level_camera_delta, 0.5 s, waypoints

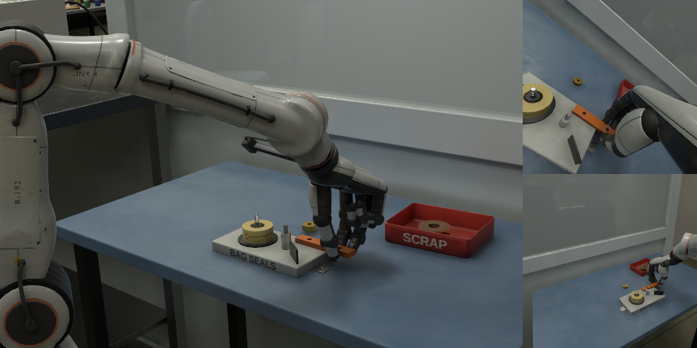R 112 532 1226, 0 100 0, 66 0 75, 16, tips 22 49 176, 33 86 178, 10 86 178, -14 57 87, -30 57 78. Base. Camera 569, -2 30 95, 100 5 0

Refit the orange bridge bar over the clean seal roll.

R498471500500500500485t503533487i497484494m499482492r499502494l500502495
